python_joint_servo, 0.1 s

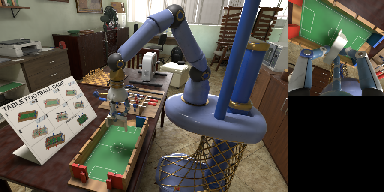R joints -33 30 13 99 -6 50 139, 409 334 191, 0 5 -100, -3 -100 -5, 23, tips 0 -26 146, 12 11 143, -12 11 143. Torso joints 537. Base. Camera 130 911 620, 23 -86 -45, -96 -27 3
arm.servo_j([-0.571, 0.518, 0.227, 1.730, -0.100, 0.865, 2.427])
arm.gripper.move(0.023)
arm.move_thumb(0.000, -0.026, 0.146)
arm.move_index(0.012, 0.011, 0.143)
arm.move_middle(-0.012, 0.011, 0.143)
torso.move(0.537)
base.move(0.000, 0.000, 0.000)

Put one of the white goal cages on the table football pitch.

arm.servo_j([-0.571, 0.517, 0.228, 1.723, -0.098, 0.877, 2.426])
arm.gripper.move(0.008)
arm.move_thumb(0.000, -0.014, 0.142)
arm.move_index(0.007, 0.004, 0.140)
arm.move_middle(-0.007, 0.004, 0.139)
